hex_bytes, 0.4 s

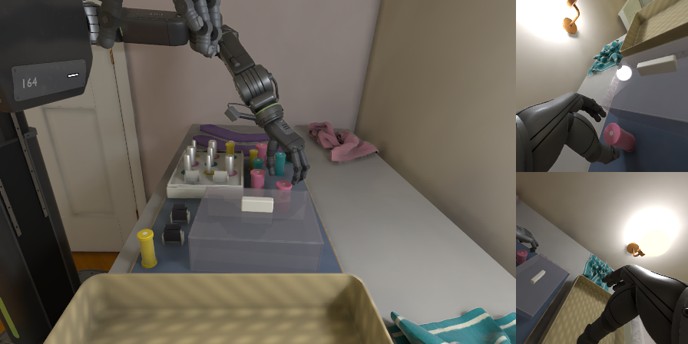R -91 9 285, 0 100 0, 99 0 -13, 81, tips 13 -10 103, 18 89 104, 3 90 105, -11 90 102, -24 88 86. L 69 270 552, 3 100 -2, -80 3 61, 49, tips 13 -9 105, 20 -70 105, 6 -70 105, -8 -34 55, -17 -33 50. Base. Camera 1143, 2 43 90, 100 -5 0

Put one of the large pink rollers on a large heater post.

8008008008008008000008008008008008008008008008008008008008008008007FD7F98788008008007BA7FF7C68018038438007F4841800800800800800800800800800800
